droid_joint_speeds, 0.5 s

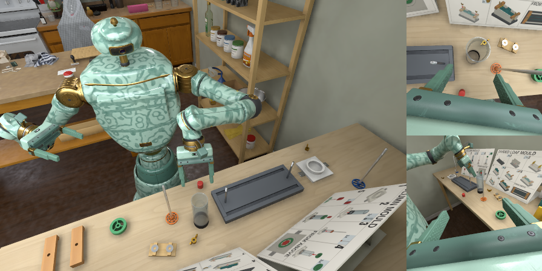R joints 8 43 32 143 -97 89 -54, 349 -213 260, 39 88 -27, 92 -38 11, 110. L joints 89 48 -67 116 -150 116 21, 524 204 177, 41 -3 -91, -7 -100 1, 84. Torso joints 294. Base. Camera 944 164 770, -72 12 -68, 19 98 -3

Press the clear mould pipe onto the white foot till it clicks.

[0.00, 0.00, 0.00, 0.00, 0.00, 0.00, 0.00, 0.00, -0.06, -0.14, -0.15, -0.38, 0.02, -0.34, -0.01, 0.24, 0.000, 0.000, 0.000, 0.000]
